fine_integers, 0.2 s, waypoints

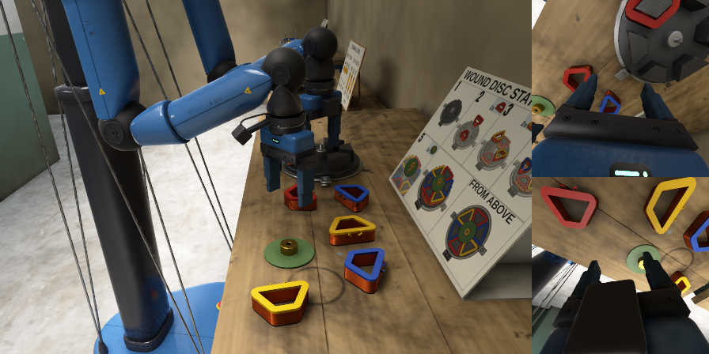R 393 -208 89, 0 1 -100, 78 -62 0, 78. L 433 14 103, 0 0 -100, 68 74 0, 78. Base. Camera 506 -865 420, -21 89 -41, 98 20 -6
39349,-20841,8891,-28248,-13608,-47,7799,43345,1406,10266,-11407,-29265,4,7800,0,0,0

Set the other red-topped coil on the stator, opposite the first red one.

40049,-27092,8863,-29360,-11253,-31,7798,41284,-4311,9138,-13296,-28455,4,7800,6,14,1
